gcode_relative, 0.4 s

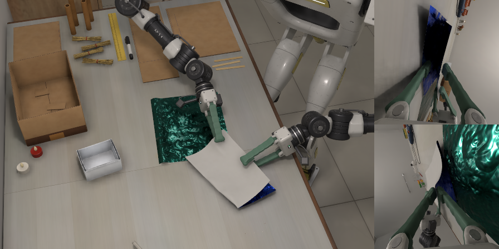R 560 -49 48, 61 69 -39, -26 -29 -92, 1. L 587 75 33, 77 -53 -34, 28 -20 94, 32. Camera 1562 523 1422, -55 -38 -75, -55 84 -3

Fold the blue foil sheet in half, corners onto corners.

T1 G91 G1 X-11.7 Y8.9 Z-8.8 A-0.3 B-0.1 C-1.9 S0.0
T2 G91 G1 X0.0 Y0.0 Z0.0 A0.0 B0.0 C0.0 S32.5
